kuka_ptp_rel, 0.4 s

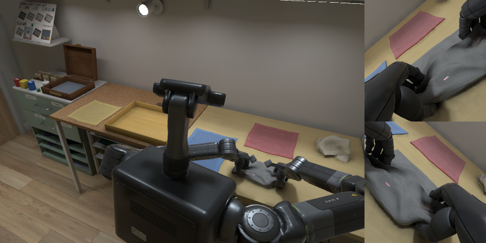R joints 105 48 -121 100 60 -31 56, 562 -184 767, -1 12 -99, 94 33 3, 24, tips 15 27 124, 21 66 125, 4 66 125, -13 61 121, -28 64 109. L joints 60 13 -64 96 22 -83 64, 544 -31 767, 2 -11 -99, -100 7 -3, 34, tips 15 -23 124, 21 -73 125, 4 -70 125, -12 -66 122, -28 -68 109. Torso joints 199. Base. Camera -337 -272 1602, 71 46 -54, 54 -84 -1

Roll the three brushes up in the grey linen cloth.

R: PTP_REL {A1 0.22, A2 0.43, A3 0.00, A4 0.32, A5 0.78, A6 0.26, A7 -0.47}
R: GRIP(59.7)
R: SET_thumb({thumb_x -0.1, thumb_y -24.2, thumb_z 1.3})
R: SET_index({index_x 0.0, index_y 24.1, index_z 1.3})
R: SET_middle({middle_x 0.0, middle_y 23.0, middle_z 1.1})
R: SET_ring({ring_x 0.0, ring_y 25.0, ring_z 1.1})
R: SET_little({little_x -0.1, little_y 26.8, little_z 0.2})
L: GRIP(18.4)
